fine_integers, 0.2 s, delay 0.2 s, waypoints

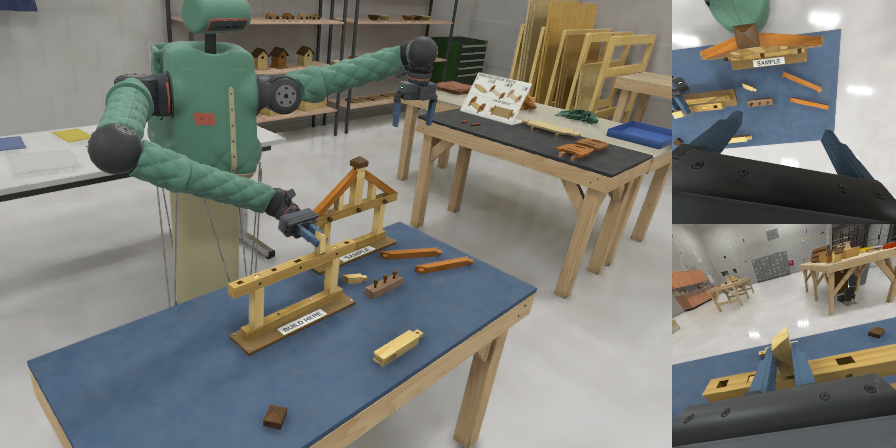R 697 170 971, 93 32 -20, 33 -94 0, 21. L 530 530 1252, 0 0 -100, 0 100 0, 110. Base. Camera 1867 -348 1651, -81 39 -44, 40 91 8
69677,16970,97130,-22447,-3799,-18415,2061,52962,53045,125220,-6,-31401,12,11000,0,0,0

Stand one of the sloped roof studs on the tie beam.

69624,16929,95855,-22388,-3841,-18363,92,52987,53024,125232,-3,-31413,-15,11000,31,64,-2
